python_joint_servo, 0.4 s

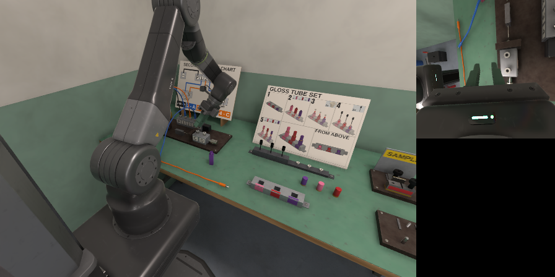R joints -6 48 77 29 78 -91, 519 96 134, -36 45 -82, 91 0 -41, 25. Torso joints 489. Base. Camera -140 -344 562, 72 43 -54, 50 -87 -2
arm.servo_j([-0.099, 0.846, 1.341, 0.512, 1.354, -1.584])
arm.gripper.move(0.025)
torso.move(0.489)
base.move(0.000, 0.000, 0.000)

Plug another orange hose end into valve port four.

arm.servo_j([-0.247, 0.682, 1.704, 0.089, 1.154, -1.077])
